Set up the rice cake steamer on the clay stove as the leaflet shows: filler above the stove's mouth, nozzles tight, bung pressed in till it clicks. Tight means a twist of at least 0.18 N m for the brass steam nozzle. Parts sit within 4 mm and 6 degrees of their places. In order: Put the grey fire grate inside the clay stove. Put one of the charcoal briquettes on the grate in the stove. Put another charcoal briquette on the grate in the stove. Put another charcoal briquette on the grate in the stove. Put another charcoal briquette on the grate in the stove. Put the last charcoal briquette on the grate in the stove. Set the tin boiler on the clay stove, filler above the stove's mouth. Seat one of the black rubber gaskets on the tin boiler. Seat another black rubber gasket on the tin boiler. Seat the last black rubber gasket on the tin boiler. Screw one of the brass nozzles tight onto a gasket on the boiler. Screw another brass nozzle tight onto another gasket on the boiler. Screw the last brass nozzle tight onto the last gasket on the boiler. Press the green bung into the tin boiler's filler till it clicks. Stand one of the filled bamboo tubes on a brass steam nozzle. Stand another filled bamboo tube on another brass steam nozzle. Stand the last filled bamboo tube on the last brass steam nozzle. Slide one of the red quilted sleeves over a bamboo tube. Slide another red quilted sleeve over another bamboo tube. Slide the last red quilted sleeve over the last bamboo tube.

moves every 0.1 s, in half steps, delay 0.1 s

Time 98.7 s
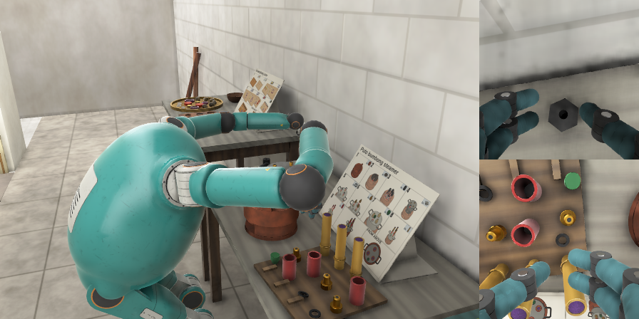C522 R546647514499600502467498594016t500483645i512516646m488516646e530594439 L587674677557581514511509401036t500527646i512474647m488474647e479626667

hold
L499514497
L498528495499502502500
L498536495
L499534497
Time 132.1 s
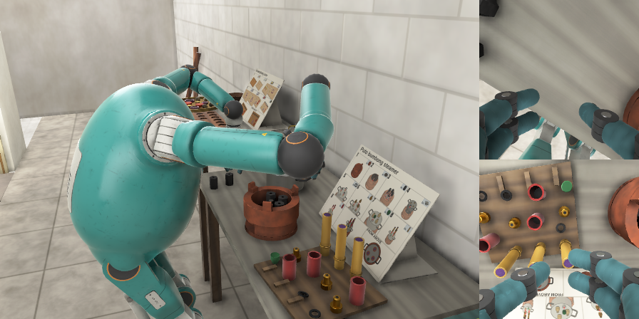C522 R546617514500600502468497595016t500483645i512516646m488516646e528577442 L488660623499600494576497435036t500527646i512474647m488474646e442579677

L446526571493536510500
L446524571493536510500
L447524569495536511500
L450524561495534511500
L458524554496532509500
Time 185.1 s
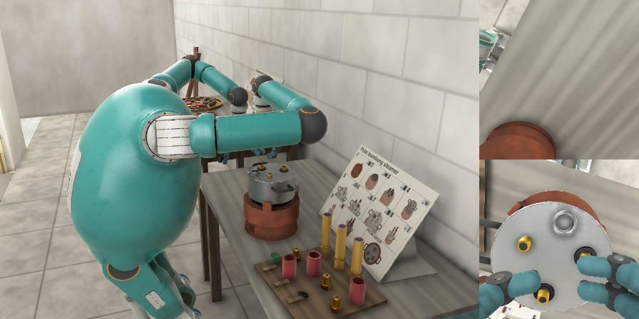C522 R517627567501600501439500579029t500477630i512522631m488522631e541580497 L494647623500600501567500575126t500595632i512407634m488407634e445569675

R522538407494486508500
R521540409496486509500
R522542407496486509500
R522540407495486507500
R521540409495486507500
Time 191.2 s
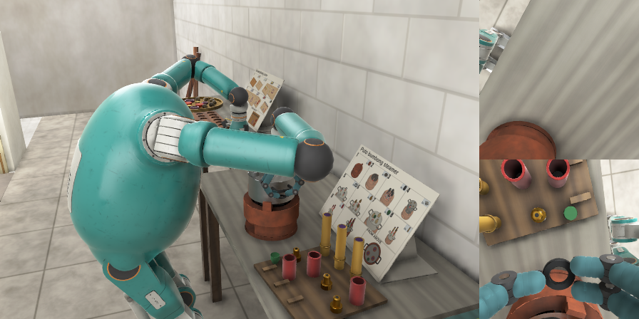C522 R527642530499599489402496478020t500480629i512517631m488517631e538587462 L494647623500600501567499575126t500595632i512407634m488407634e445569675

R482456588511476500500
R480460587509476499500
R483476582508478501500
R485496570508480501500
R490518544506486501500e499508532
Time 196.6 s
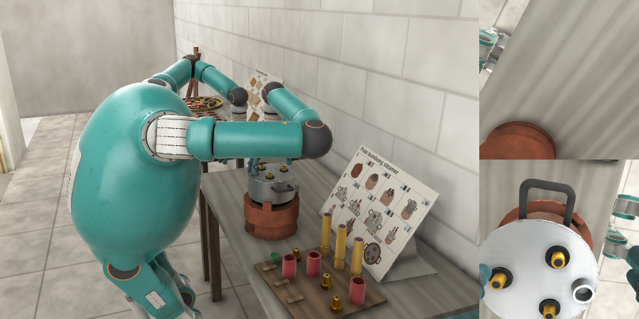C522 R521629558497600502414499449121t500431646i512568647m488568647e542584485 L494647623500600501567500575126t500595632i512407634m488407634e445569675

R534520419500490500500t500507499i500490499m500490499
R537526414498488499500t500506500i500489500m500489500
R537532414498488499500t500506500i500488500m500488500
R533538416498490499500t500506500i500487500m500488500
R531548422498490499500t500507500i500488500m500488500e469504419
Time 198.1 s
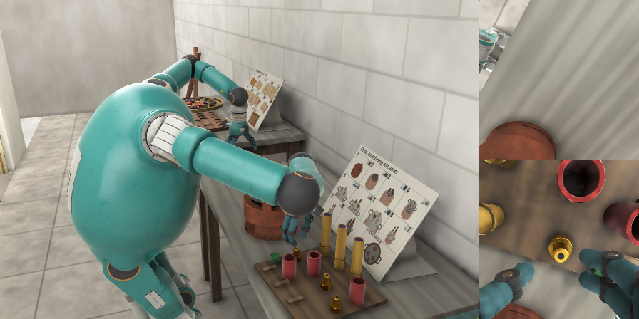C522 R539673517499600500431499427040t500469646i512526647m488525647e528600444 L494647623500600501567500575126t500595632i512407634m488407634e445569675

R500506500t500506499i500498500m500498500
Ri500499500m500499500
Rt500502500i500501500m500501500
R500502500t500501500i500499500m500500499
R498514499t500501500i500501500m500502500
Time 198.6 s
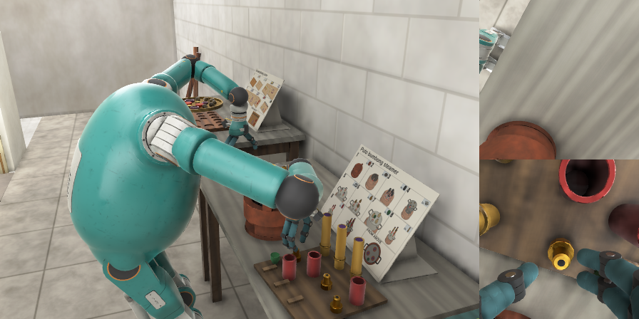C522 R539676517500600500432500426035t500472645i512524646m488524646e528602444 L494647623500600501567499575126t500595632i512407634m488407634e445569675

R497530501
R497540501
R498542499
R500534500
R500526500
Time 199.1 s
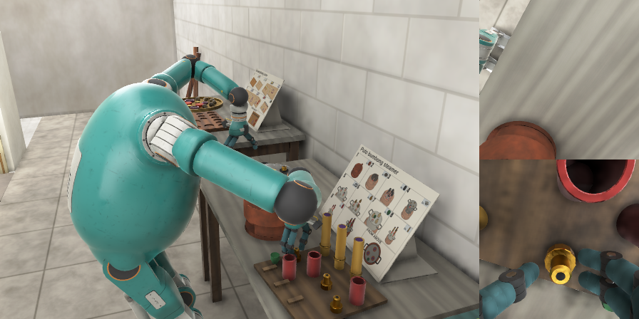C522 R539684517500600500432500426035t500473645i512525646m488525646e527606445 L494647623500600501567500575126t500595632i512407634m488407634e445569675

R500514500
hold
R500500500
Rt500503500i500496500m500496500
Rt500504500
Ri500496500m500496500
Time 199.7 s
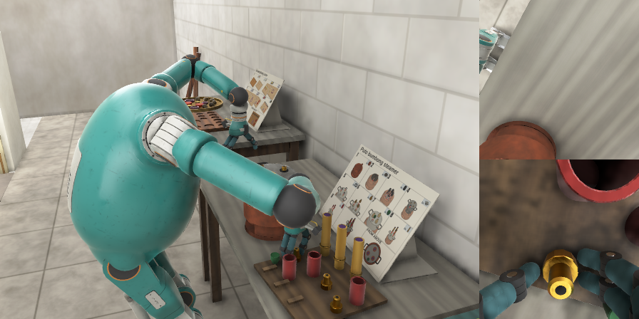C522 R539688517500600500432500426032t500475645i512523646m488524646e527608446 L494647623500600501567500575126t500595632i512407634m488407634e445569675

Rt500504500i500496500m500496500
Ri500496500m500496500
Rt500499500i500499500m500496500
Rt500502499i500498499m500498499
Rt500510497i500492498m500493498
Rt500518494i500487496m500489496
Rt500519493i500486495m500487495
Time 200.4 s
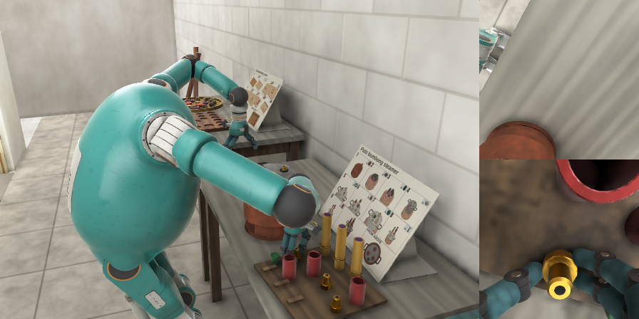C522 R539688517500600500432500426024t500478645i512519646m488519646e527608446 L494647623500600501567500575126t500595632i512407634m488407634e445569675

Rt500519493i500486495m500486495
Rt500518493i500485495
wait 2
R500476500
R500450500
R502426501
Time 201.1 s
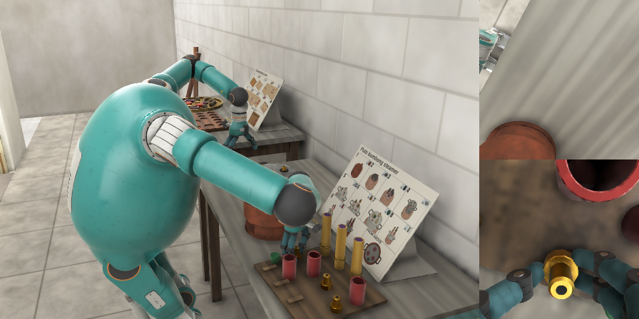C522 R539684517500600500432500426022t500480645i512519646m488519646e527607445 L494647623500600501567500575126t500595632i512407634m488407634e445569675

R500412500
R500398500497500501500
R500392504
R500394515e515444511
R499396528500498500500
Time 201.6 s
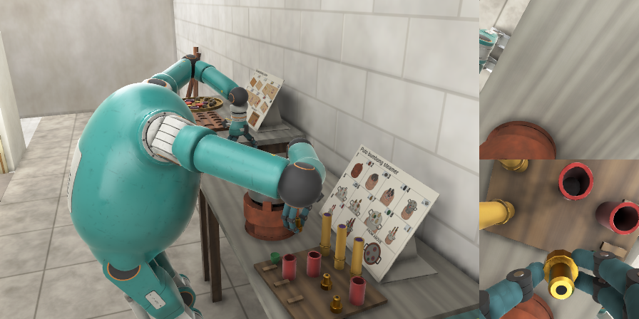C522 R539659518500600499432499426022t500480645i512519646m488519646e529594443 L494647623500600501567500575126t500595632i512407634m488407634e445569675

R496404546
R494416565
R493436584
R493452597
R493468603499498502500
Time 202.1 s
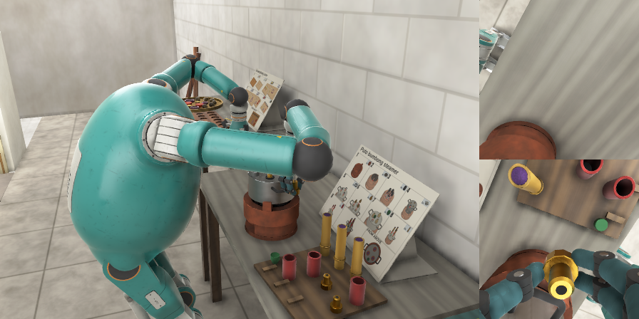C522 R537636534500600499433499426022t500480645i512519646m488519646e536586457 L494647623500600501567499575126t500595632i512407634m488407634e445569675

R491478607
R491484609
R491484607
R493488599
R494492586500498500500
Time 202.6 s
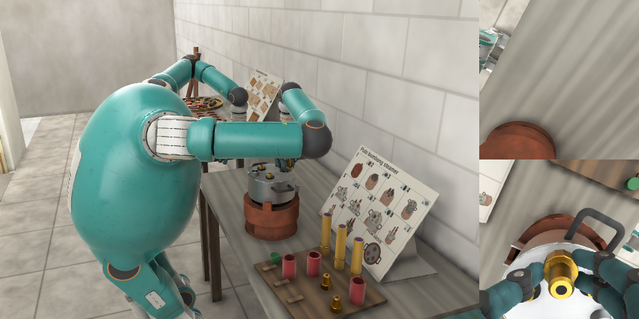C522 R535631563499600498434498425022t500480645i512519646m488519646e542585487 L494647623500600501567499575126t500595632i512407634m488407634e445569675

R494504565
R495512543e494496541
R498510521
hold
hold
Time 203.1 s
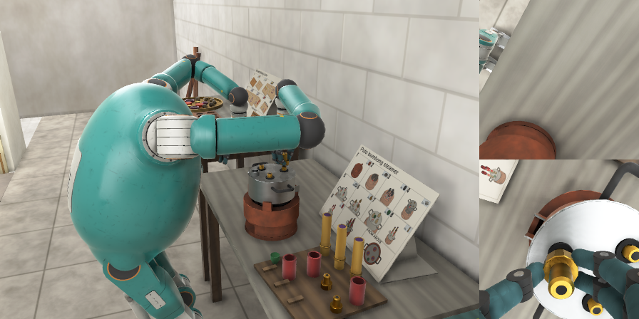C522 R534632576499600498434498425022t500480645i512519646m488519646e540584502 L494647623500600501567499575126t500595632i512407634m488407634e445569675

hold
R500502500
R501506498501500498500
R501510498
R501508498
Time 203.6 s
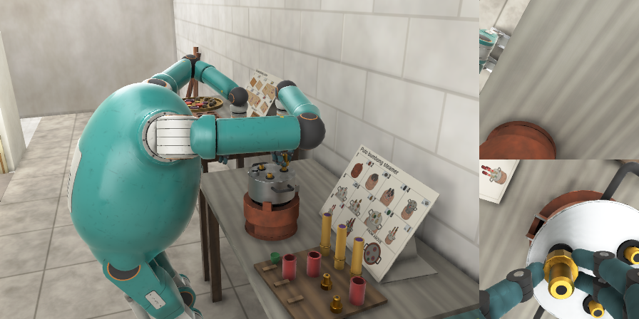C522 R534633575500600499434499425022t500480645i512519646m488519646e540584502 L494647623500600501567500575126t500595632i512407634m488407634e445569675

R498506499
R498506499
R500508500
R500510500
R500510500
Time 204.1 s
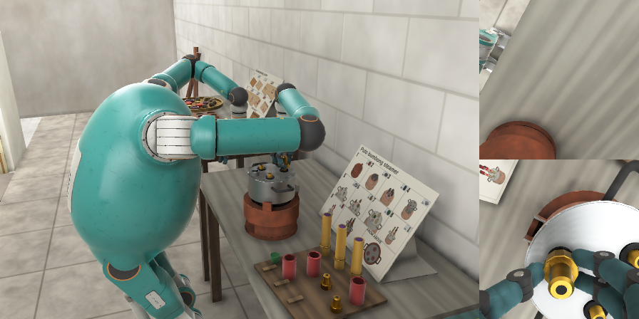C522 R534635575500600499434499425022t500480645i512519646m488519646e540585502 L494647623500600501567500575126t500595632i512407634m488407634e445569675

R500508500
R502506501
R502508501
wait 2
R502506501500512500500t500519492i500483494m500484495
R501506498500546500500
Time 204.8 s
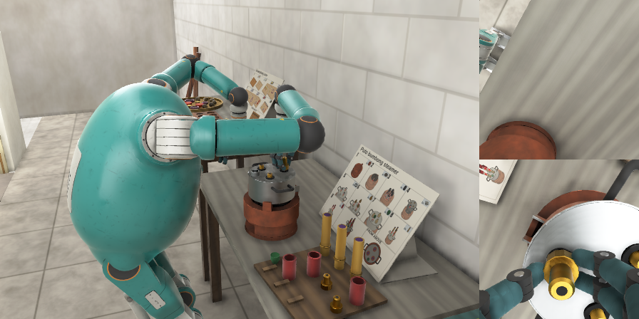C522 R534636575500600499434499425022t500480645i512519646m488519646e540586501 L494647623500600501567499575126t500595632i512407634m488407634e445569675

R501508498501576498500
R501508498499590497500m500484494
R501506498498594499500
R501506498500594500500
R501508498501592498500
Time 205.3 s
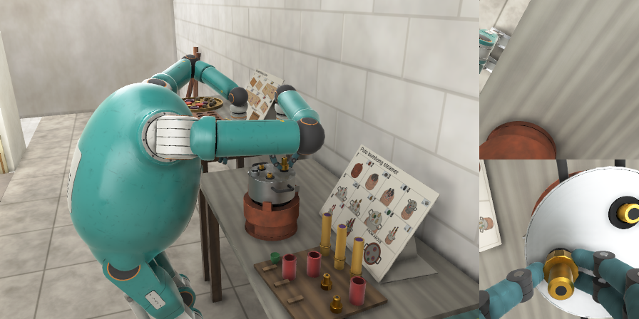C522 R534636575500600499401500487022t500480645i512519646m488518646e540587501 L494647623500600501567500575126t500595632i512407634m488407634e445569675

R501508498499592497500
R501508498498594499500
R501508498500594500500
R499508497500594500500
R499508497498592499500
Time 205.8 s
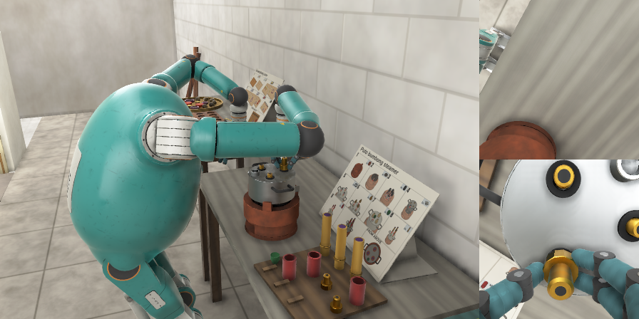C522 R534636575500600499425501566022t500480645i512519646m488518646e540589501 L494647623500600501567499575126t500595632i512407634m488407634e445569675

R498508499498592499500
R498506499499594497500
R498508499499594497500
R498508499501592498500
R498506499501592498500
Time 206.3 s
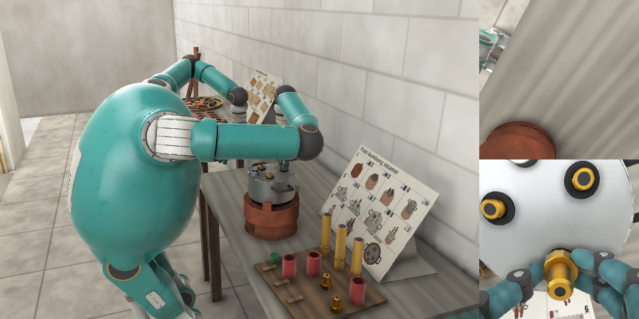C522 R533636575501600499500501600022t500480645i512519646m488518646e540592502 L494647623500600501567499575126t500595632i512407634m488407634e445569675

R500506500498594499500
R500508500498594499500
R500508500500592500500
R500508500500592500500
R500508500498594499500
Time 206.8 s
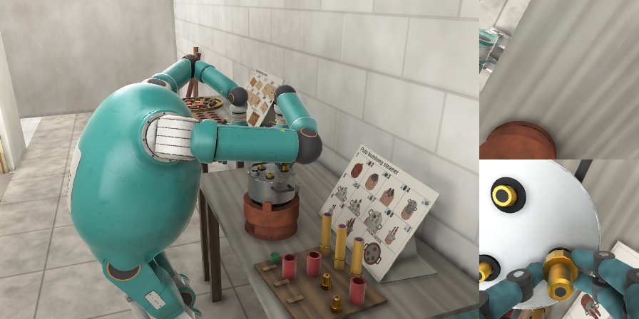C522 R533636575501600499575500566022t500480645i512518646m488518646e539595502 L494647623500600501567499575126t500595632i512407634m488407634e445569675

R500508500498594499500
R500508500498594499500
R500506500500592500500
R502508501500592500500
R502508501498594499500
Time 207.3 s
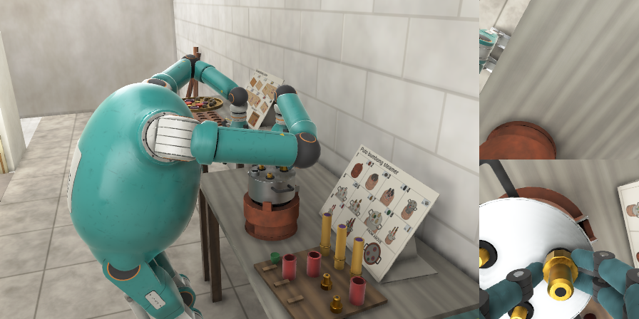C522 R533636575500600499599500487022t500480645i512518646m488518646e538598503 L494647623500600501567499575126t500595632i512407634m488407634e445569675

R502508501499594497500
R500508500499592497500
R500508500500592500500
R502508501500580500500
R500508500500544500500
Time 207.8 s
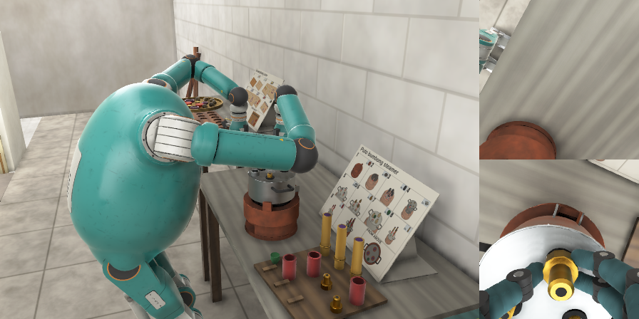C522 R533636575500600499557499418022t500480645i512518646m488518646e537602505 L494647623500600501567499575126t500595632i512407634m488407634e445569675

hold
hold
R500504500498502499500t500517493i500486495m500487496e503492497
Rt500507498i500494499m500495499e504486495
R500502500t500499500i500501500m500501500
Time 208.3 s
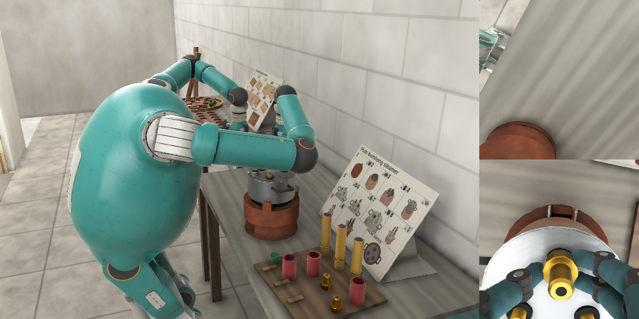C522 R533636575500600498546498411022t500480645i512519646m488518646e537602505 L494647623500600501567500575126t500595632i512407634m488407634e445569675

R500502500499492502500t500498500i500502500m500502500e508478492
R500502500501452503500t500497500i500503500m500503500e516438483
R498498499501408503500t500496500i500503500m500503500e518416479
R498494499504388502500m500503500
R499500497503384503500t500499500e504482491
